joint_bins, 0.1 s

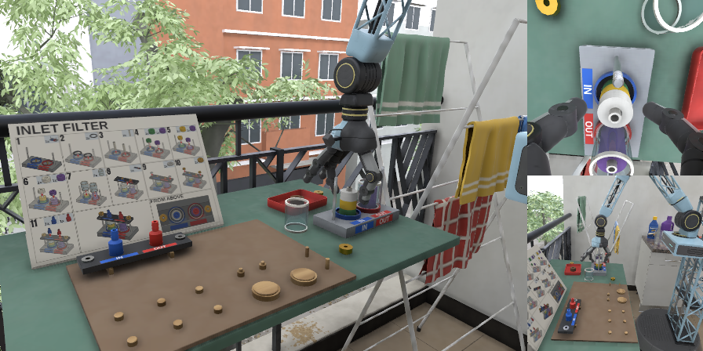R joints -5 40 1 117 -2 23 -1, 629 52 95, 0 -1 -100, 99 14 0, 67, tips 0 -46 176, 30 119 162, 0 44 178, -30 120 161. Torso joints 586. Base. Camera -64 698 386, 83 -48 -27, -50 -87 2

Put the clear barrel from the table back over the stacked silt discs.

128 128 128 128 128 128 128 117 128 128 128 128 128 128 128 128 128 128 128 128 128 128 128 128
